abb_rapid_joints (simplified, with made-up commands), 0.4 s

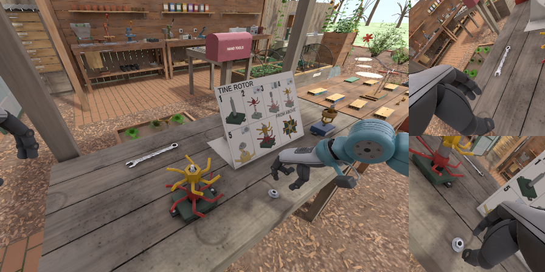R joints 80 70 -70 117 81 -56 7, 493 -255 73, 0 1 -100, 77 64 1, 18, tips 15 24 124, 16 70 125, 6 44 74. L joints 125 77 -75 134 90 -94 57, 401 297 262, 0 0 -100, -100 0 0, 49, tips 15 -15 124, 21 -78 125, 4 -79 125. Torso joints 249. Base. Head -4 35. Camera 180 -6 461, 82 -5 -57, -6 -100 0
T_ROB_R: MoveAbsJ [79.9,70.0,-70.3,116.8,80.7,-56.3,6.9], v10, fine, tool0;
T_ROB_R: g_MoveTo 17.7;
T_ROB_R: Set_thumb [15.2,24.0,123.7];
T_ROB_R: Set_index [15.7,69.7,125.1];
T_ROB_R: Set_middle [5.9,43.7,74.3];
T_ROB_L: MoveAbsJ [125.3,77.0,-75.4,133.8,90.1,-93.9,56.6], v10, fine, tool0;
T_ROB_L: g_MoveTo 48.6;
T_ROB_L: Set_thumb [15.1,-15.2,124.1];
T_ROB_L: Set_index [21.3,-78.5,125.2];
T_ROB_L: Set_middle [3.7,-78.9,125.5];
Set_torso [249.4];
Set_base [0.0,0.0,0.0];
Set_head [-3.5,35.0];

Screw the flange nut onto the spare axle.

T_ROB_R: MoveAbsJ [78.1,70.1,-71.1,116.2,79.7,-54.6,4.8], v50, fine, tool0;
T_ROB_R: g_MoveTo 20.2;
T_ROB_R: Set_thumb [15.3,22.4,123.8];
T_ROB_R: Set_index [14.7,71.0,125.6];
T_ROB_R: Set_middle [5.9,43.7,74.6];
T_ROB_L: g_MoveTo 48.7;
T_ROB_L: Set_thumb [15.3,-15.3,124.1];
T_ROB_L: Set_middle [3.7,-79.0,125.4];
